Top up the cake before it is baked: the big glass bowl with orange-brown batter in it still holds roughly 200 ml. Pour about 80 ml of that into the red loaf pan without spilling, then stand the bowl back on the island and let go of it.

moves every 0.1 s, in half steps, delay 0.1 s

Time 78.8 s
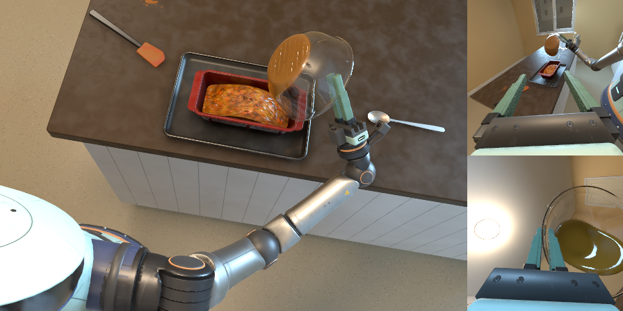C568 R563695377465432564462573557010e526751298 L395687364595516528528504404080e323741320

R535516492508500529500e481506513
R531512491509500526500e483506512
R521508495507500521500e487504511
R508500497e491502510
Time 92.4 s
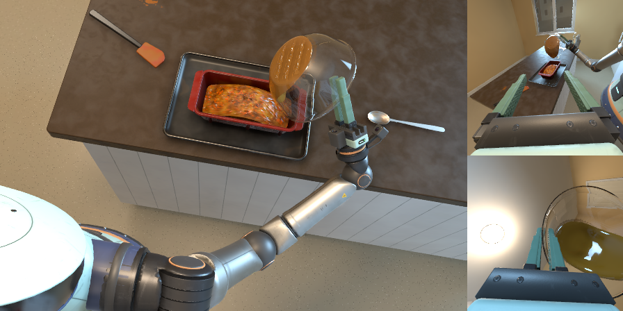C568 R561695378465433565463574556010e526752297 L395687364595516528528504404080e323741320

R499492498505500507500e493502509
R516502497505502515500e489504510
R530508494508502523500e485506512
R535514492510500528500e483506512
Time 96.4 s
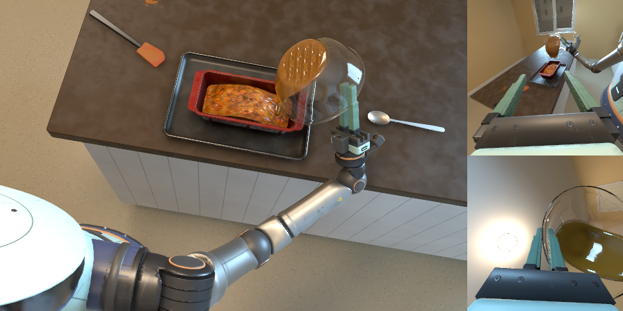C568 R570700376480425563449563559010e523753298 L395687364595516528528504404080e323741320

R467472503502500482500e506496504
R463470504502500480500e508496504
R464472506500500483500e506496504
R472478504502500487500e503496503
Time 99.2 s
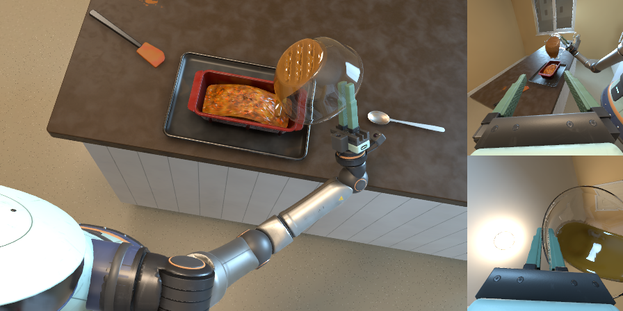C568 R570700376479425563450563559010e522753299 L395687365595516528528504404080e323741319

R490484501503500497500e500498506
R474474505502500489500e504496505
R465470504502500482500e506494504
R462472505502500480500e508494504
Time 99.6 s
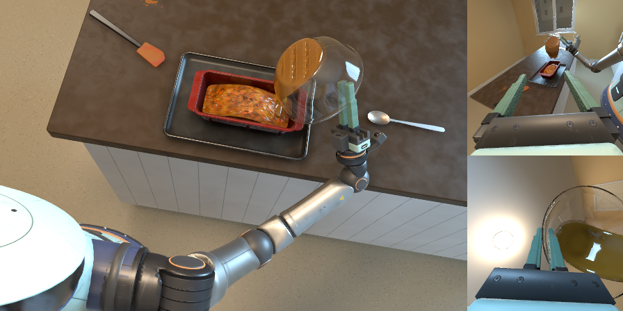C568 R567697377473428564455568558010e524752298 L395687365595516528528504404080e323741320

R464474506500500481500e508496504
R474478505502500487500e505496507
R488486502e501498508
R504494499506500506500e493500509
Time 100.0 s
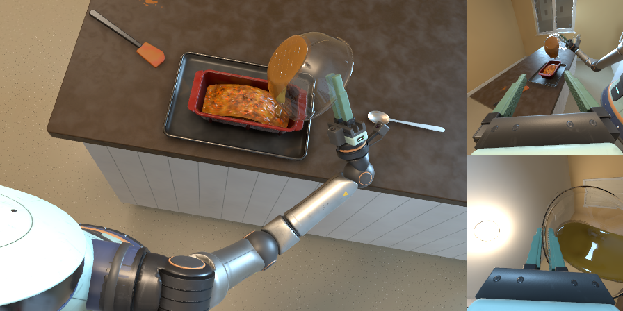C568 R560694378462435566466576556010e526751298 L395687364595516528528504404080e323741320

R518502496506500517500e489504510
R529508492509500525500e485506512
R535514492510500528500e481506513
R535514492508500529500e481506513
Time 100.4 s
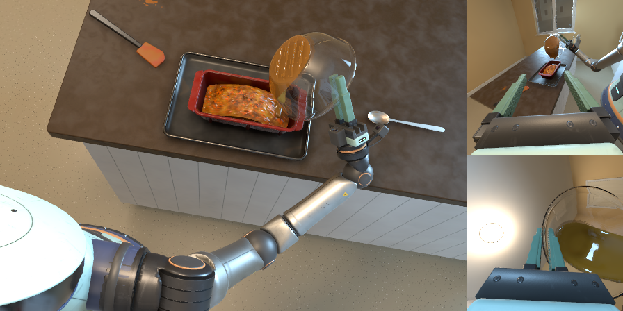C568 R565696377469430564458570557010e525752298 L395687364595516528528504404080e323741320

R532512493509500526500e483506512
R518506496509500518500e489504510
R504496499505500509500e493502509
R487484500503500497500e498498505
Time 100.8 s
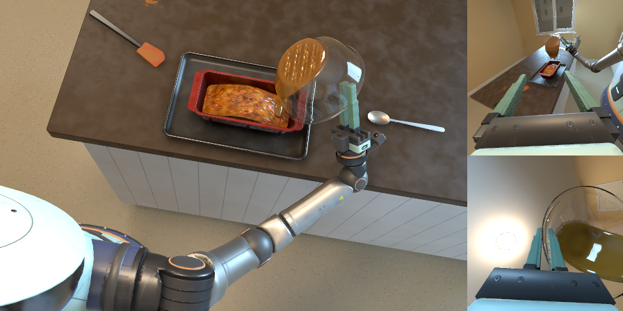C568 R570700376479424562449563559010e523753299 L395687365595516528528504404080e323741320

R473476503502500487500e503496503
R465470504500500481500e505496502
R462472505500500481500e505498502
R466476506500500483500e506496504
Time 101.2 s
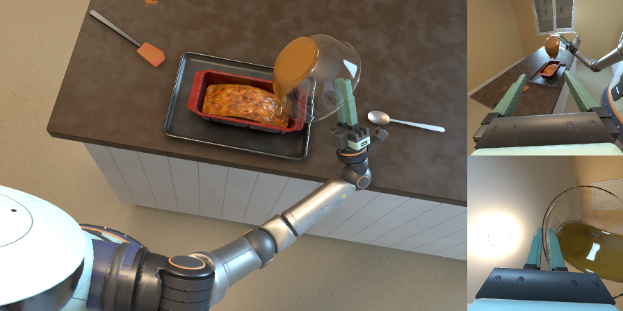C568 R565696377469430565458571557010e525752298 L395687365595516528528504404080e323741320

R474480505502500487500e504496505
Re498498507
R501492497507500508500e493502509
R519502493509500518500e486504509
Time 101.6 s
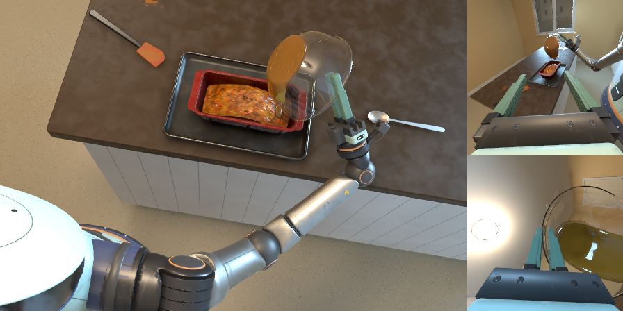C568 R560694378462435566466576555010e526751298 L395687364595516528528504404080e323741320

R532510493509502525500e485506512
R535514492508500529500e483508512
R535516492508500529500e481508513
R529512492509500525500e483504512
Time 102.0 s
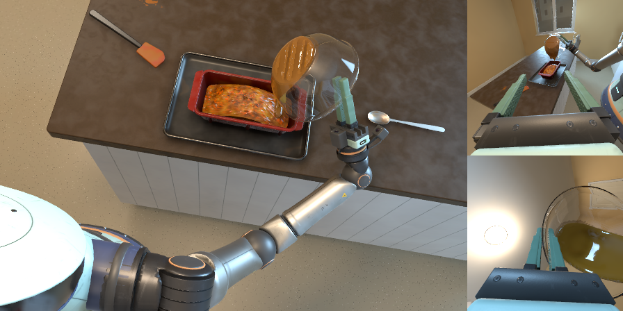C568 R567698377473428564454568558010e524753299 L395687364595516528528504404080e323741320

R518506496509500518500e487502511
R502494499505500509500e493502509
R488484502503500497500e498500507
R475476502502500487500e504496505
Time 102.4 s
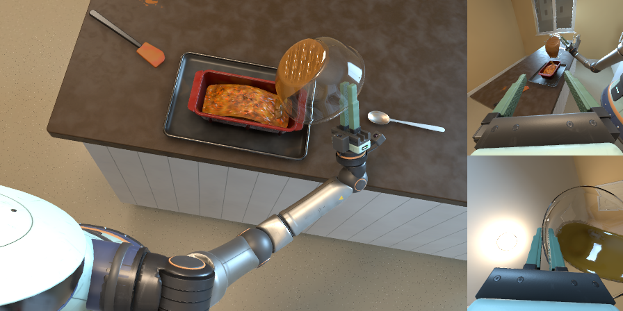C568 R570699376478425563450564559010e523753299 L395687365595516528528504404080e323741320

R465470504500500481500e507496502
R462470505500500481500e507496502
R464474506502500482500e505496502
R476480504502500489500e504496505
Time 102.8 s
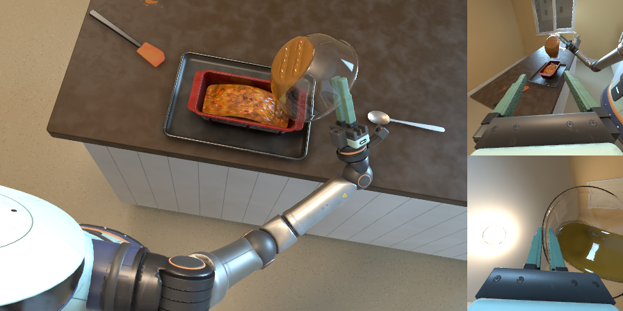C568 R563695378466432565462573556010e526752298 L395687364595516528528504404080e323741320

R485486501503500497500e498500507
R503494497506500506500e493502509
R520504495508500516500e489504510
R532510493509500525500e485506512
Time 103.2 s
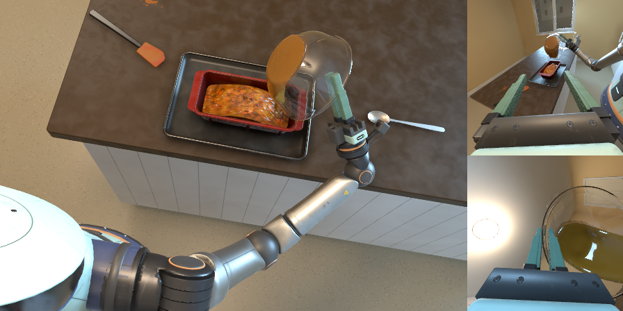C568 R561694378464433565464574556010e526752298 L395687364595516528528504404080e323741320

R535512492509500531500e481506511
R533514492508500529500e481506511
R529514492509500525500e483506512
R518506496506500517500e487504511
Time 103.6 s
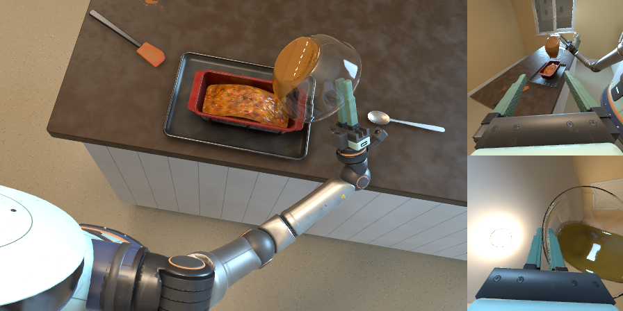C568 R569699376476426563452565558010e523753299 L395687364595516528528504404080e323742320

R504496499505500509500e493502509
R487484500503500497500e498498505
R473476503502500489500e503498503
R468470505500500483500e505496502
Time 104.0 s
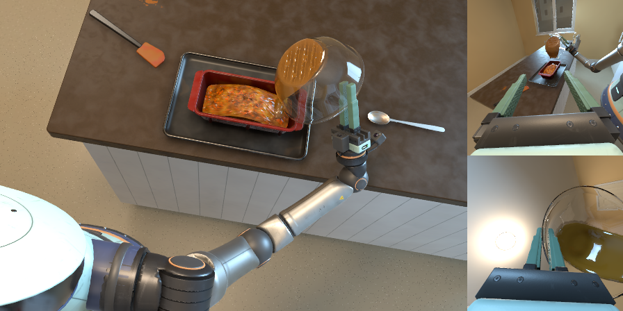C568 R568699377475427563452566558010e524752299 L395687365595516528528504404080e323741320

R462472507499500479500e508494504
R465474504502500480500e506494504
R472480504504500488500e503498503
Re498500505
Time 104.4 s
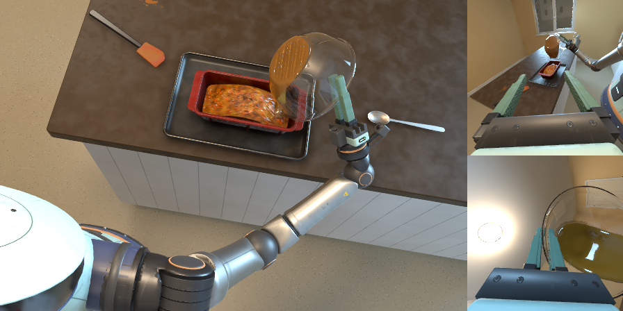C568 R561694378463434565464575556010e526751298 L395687364595516528528504404080e323741320

R504494499505502507500e493502509
R519502493506502517500e488506513
R529508492509500525500e485506512
R525506493508500523500e487504511
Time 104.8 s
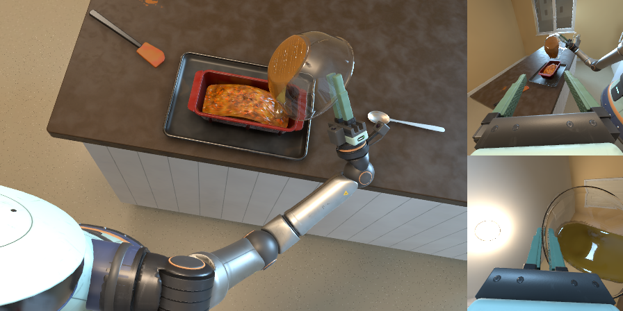C568 R563695378467431565461573557010e525752298 L395687364595516528528504404080e323741320

Re493500509
R501494497e495502510
Re497500510
Re496500508
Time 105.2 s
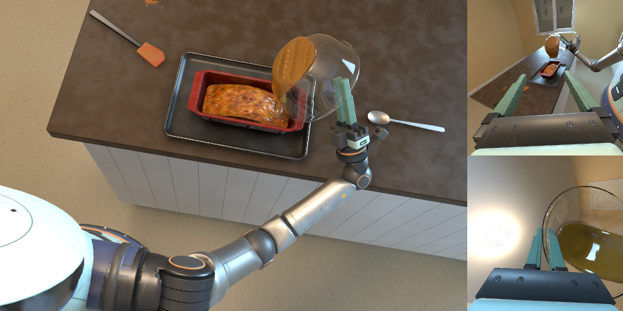C568 R565696377470429564457570557010e525752298 L395687364595516528528504404080e323741320

Re496498508
Re496500508
R506498498505500509500e493502511
R520506495507500519500e488504513
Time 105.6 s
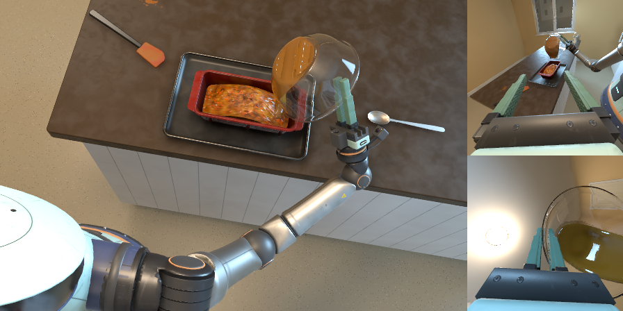C568 R565697377471429564457570557010e524752298 L395687364595516528528504404080e323741319

R528510494509500525500e486504514
R521508495507500521500e487504511
R508500497506500511500e493502509
R492488501504500501500e498500507
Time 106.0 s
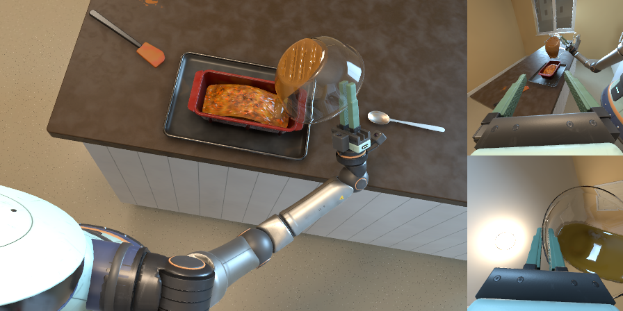C568 R570700376479425563449563559010e523753299 L395687365595516528528504404080e323741319

R480478503503500490500e502498506
R467472503500500483500e506496504
R462470505499500479500e507494502
R462472505500500481500e509496501
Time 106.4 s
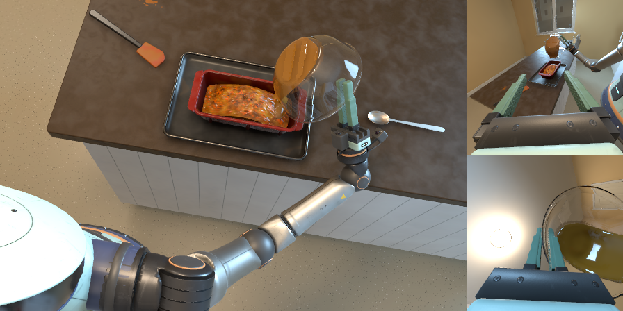C568 R565696377470430564457570557010e525752298 L395687365595516528528504404080e323741320

R472478504502500487500e504498505
R484486502504500494500e499498509
R497492499506500504500e495500510
R514500497507500514500e491502510
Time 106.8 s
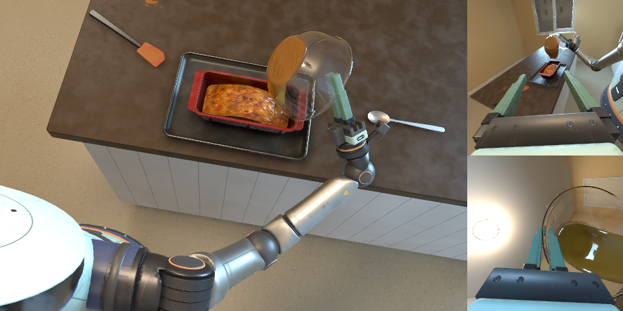C568 R560694378462435566466576556010e526751298 L395687365595516528528504404080e323741320

R528508494508500523500e487504511
R535512492510500528500e483506512
R535514492508500529500e481508513
R532514493507500527500e483506512
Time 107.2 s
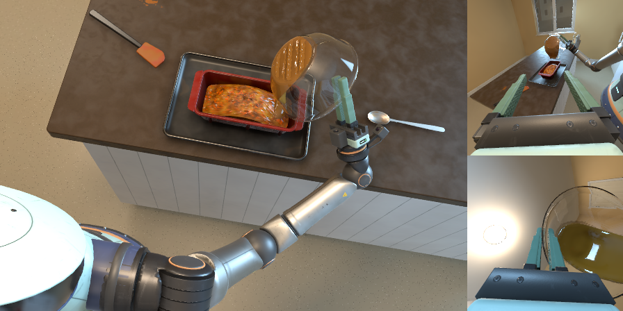C568 R566697377472428563455568558010e524752299 L395687364595516528528504404080e323741320

R521508495507500521500e487504511
R508500497506500511500e491502510
R493488498504502499500e496500508
R477478502503502490500e501500504
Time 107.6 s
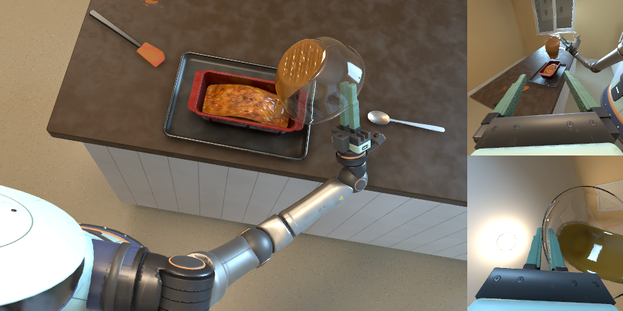C568 R570700376478425563450564558010e523753299 L395687365595516528528504404080e323741320

R468472505501500485500e507496502
R462470507500498481500e510494503
R463474504500500481500e508496504
R470476504501500485500e504496505
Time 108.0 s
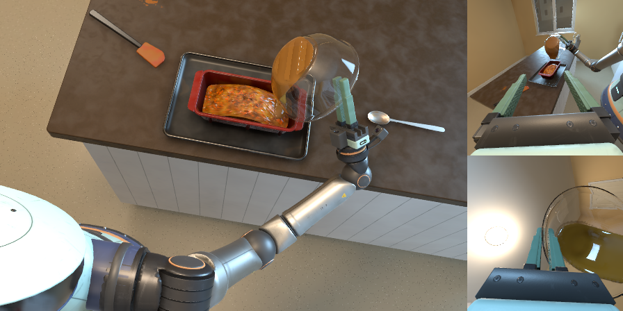C568 R563695378467432565460573556010e526752298 L395687364595516528528504404080e323742320

R484484502504500494500e500498506
R499492498506500504500e494500508
R514502497507500514500e489504510
R527508493508500523500e485506512
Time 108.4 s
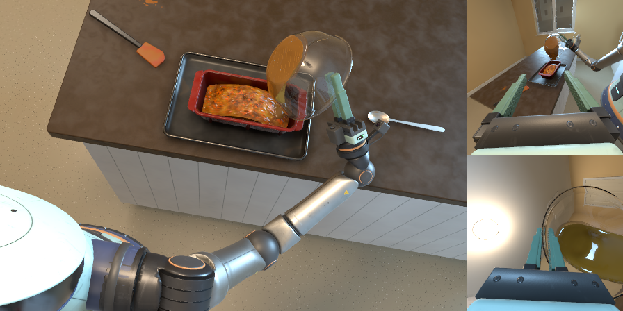C568 R561694378463434565464575556010e526752298 L395687364595516528528504404080e323741320

R535512492509500526500e483506512
R535514492508500529500e483506512
R530512494507500527500e483506512
R520508495507500521500e485504512
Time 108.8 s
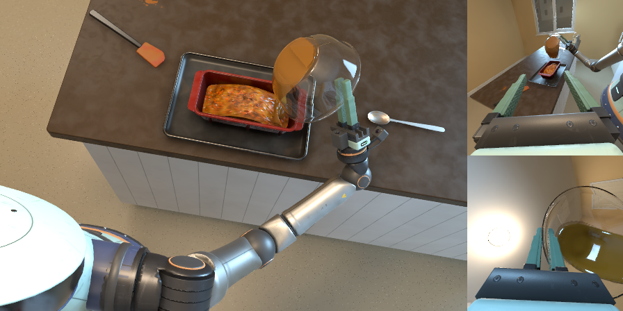C568 R568698377475426563452566558010e523753299 L395687365595516528528504404080e323741320

Re491502510
R494488500504500499500e498500507
R480478503502500489500e503498503
R467470503500500483500e505496502
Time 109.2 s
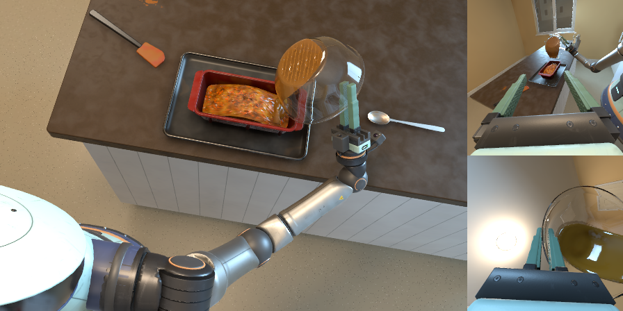C568 R569699377476426563451565558010e524753299 L395687364595516528528504404080e323742320

R462470505500500481500e505496502
R462474505500500481500e505496502
R472480504502502487500e505498502
R484484502504500494500e500498506
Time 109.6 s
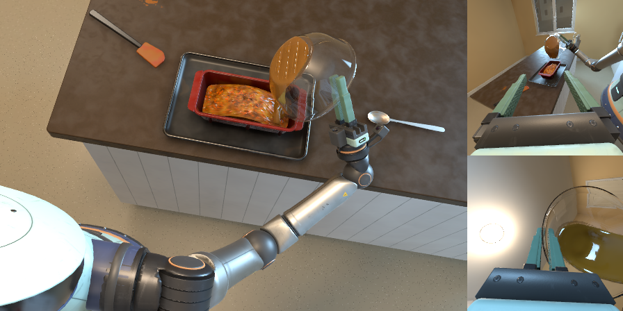C568 R561694378464434566464575556010e526752297 L395687365595516528528504404080e323741320

R497492499506500504500e495500510
R514500497507500514500e491502510
R528508494508500523500e487504511
R535512492507500527500e483506512
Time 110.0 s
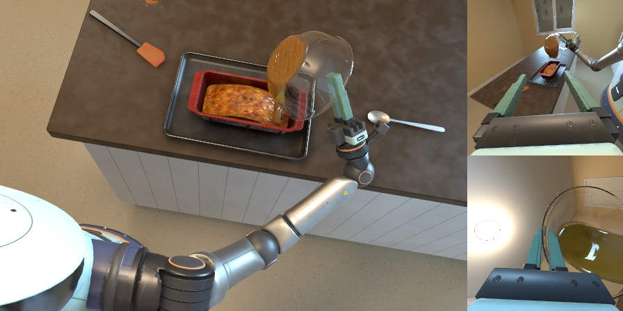C568 R562695378466432565462573557010e526752298 L395687364595516528528504404080e323741320

R535514492508500529500e481506513
R532514493509500526500e483506512
R520508495509500520500e487504511
R508498497506500511500e491502510
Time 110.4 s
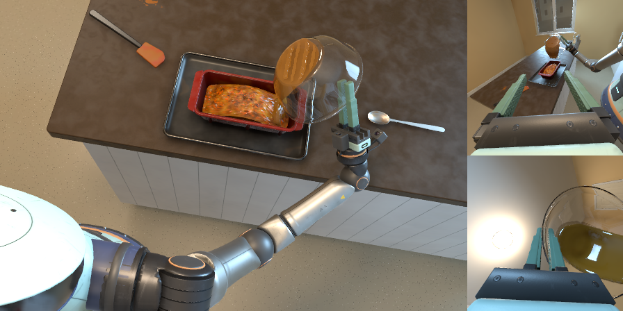C568 R570699376478425562450564559010e523753299 L395687364595516528528504404080e323741320

R493488498503500501500e496502506
R479478501501500491500e501500504
R468472505500500483500e506496504
R462470507501500478500e508492504
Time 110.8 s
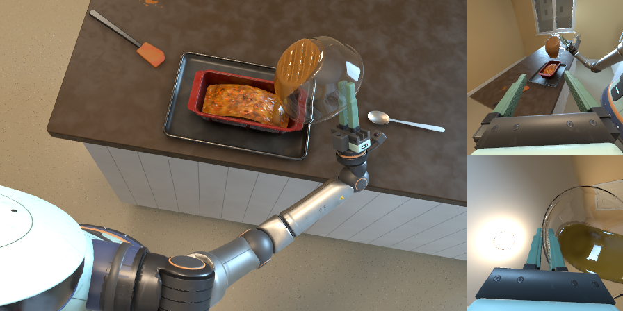C568 R567698377474428564454567558010e524752298 L395687364595516528528504404080e323741320

R462474505502500480500e507494502
R472478504502500487500e503496503
R484486502502500495500e500500506
R499492498506500504500e494502508
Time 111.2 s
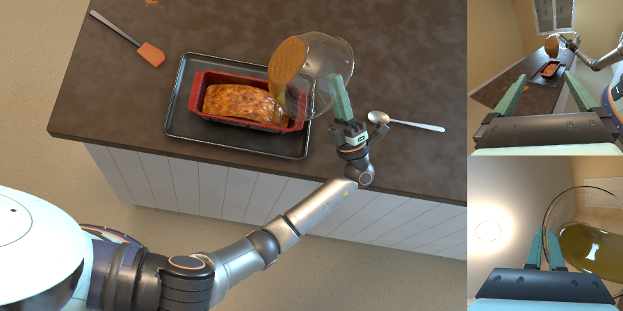C568 R560694378462435566465576555010e526751298 L395687364595516528528504404080e323741319

R513500495507500514500e491504510
R528506494508502523500e485506512
R528508494508502523500e485506512
R514502497e489502510
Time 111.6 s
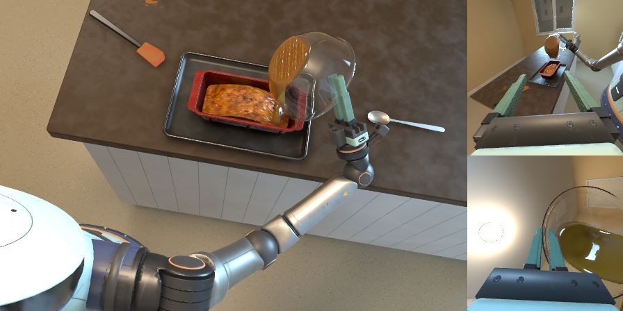C568 R564696377469430564459571557010e525752298 L395687364595516528528504404080e323741320

R503494497e494500508
Re494500508
R499494498e494502508
Re494502508
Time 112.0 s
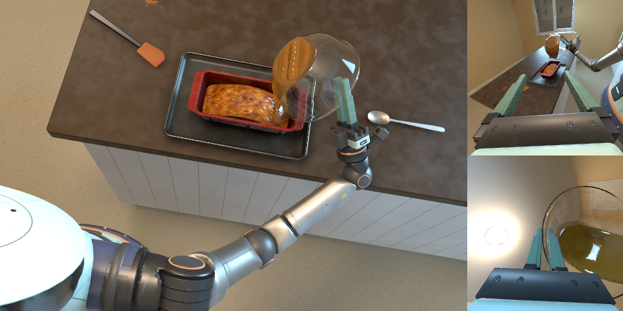C568 R565696377470429564458570557010e525752298 L395687364595516528528504404080e323741320

Re494500508
Re494500508
Re496500508
Re496502508
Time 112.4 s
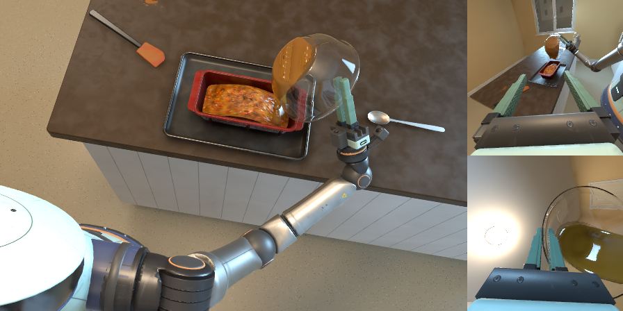C568 R565696377470429564458570558010e525752298 L395687364595516528528504404080e323741320

Re496500508
Re494500508
Re494502508
Re494502508
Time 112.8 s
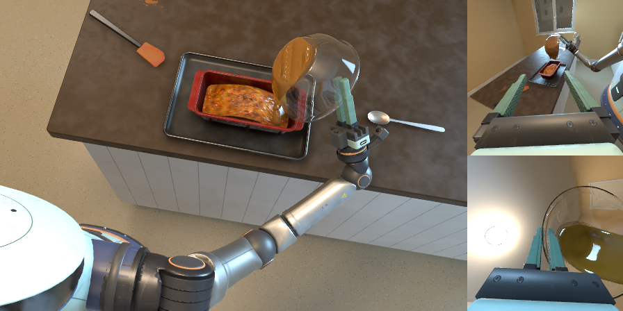C568 R565696377470429564458570557010e525752298 L395687364595516528528504404080e323741320

Re494500508
R501494497505500507500e494500508
R513502495505500515500e491504510
R526510495508500523500e485506512
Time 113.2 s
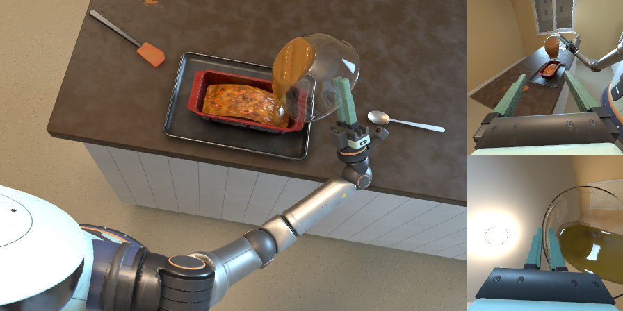C568 R566697377471429564457569557010e524752298 L395687364595516528528504404080e323741319

R524510496508500523500e487504511
R513504495508500516500e489504510
R501494496504500505500e494502506
R487484498502500495500e499500504
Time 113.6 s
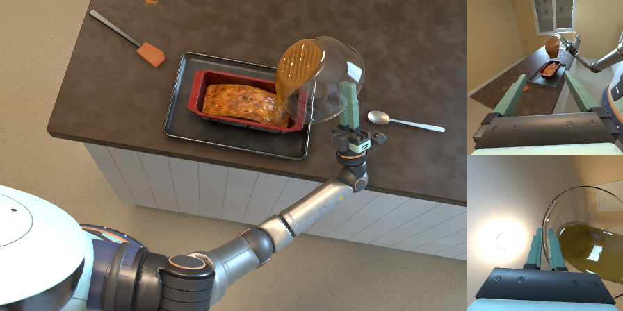C568 R570700376479425562449563559010e523753299 L395687364595516528528504404080e323741320

R473474501502500487500e505496502
R463470504500500481500e507496502
R462472505501500478500e507496502
R465476504502500482500e505496502
